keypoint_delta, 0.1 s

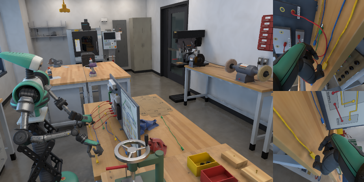R -298 823 1116, 21 84 -51, 95 -6 31, 7, tips 18 32 106, 18 63 107, 6 43 74, -10 40 66, -21 39 59. L -456 823 1595, -7 78 62, -98 6 -18, 7, tips 18 -32 107, 18 -63 108, 7 -43 74, -10 -40 66, -21 -40 59. Base. Camera 854, -1 31 95, 100 4 0

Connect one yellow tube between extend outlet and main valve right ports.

R499517504496501499505500502t500500500i499500500m500500500r500500500l499500500 L499517498495501500504500501t500500500i500500500m500500500r500500499l500500500 B500500500
